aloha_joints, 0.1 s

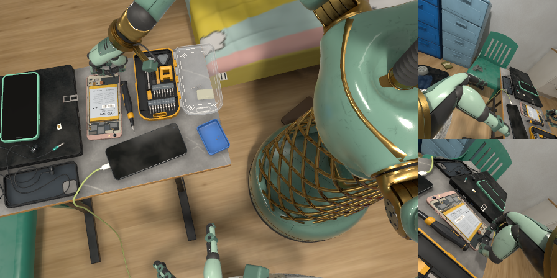R joints 130 17 3 89 -68 -7 55, 512 -243 39, 0 0 -100, 100 -10 0, 0, tips 15 32 90, 17 43 91, 6 38 53. L joints 170 22 -14 120 -109 30 150, 425 166 212, 19 -87 -45, -88 -35 32, 81, tips 13 10 103, 18 -89 104, 3 -89 105. Torso joints 419. Camera 398 200 853, -7 -29 -95, -97 22 0
[2.969, 0.378, -0.250, 2.090, -1.906, 0.529, 2.615, 1.00, 0.013, 0.010, 0.103, 0.018, -0.089, 0.104, 0.003, -0.089, 0.105, 2.266, 0.292, 0.053, 1.551, -1.181, -0.127, 0.966, 0.00, 0.015, 0.032, 0.090, 0.017, 0.043, 0.091, 0.006, 0.038, 0.053, 0.419]

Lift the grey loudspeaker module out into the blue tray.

[2.969, 0.377, -0.250, 2.089, -1.906, 0.529, 2.615, 1.00, 0.013, 0.010, 0.103, 0.018, -0.089, 0.104, 0.003, -0.089, 0.105, 2.257, 0.361, 0.132, 1.552, -1.398, -0.198, 1.115, 0.00, 0.015, 0.036, 0.089, 0.017, 0.039, 0.089, 0.006, 0.038, 0.053, 0.419]
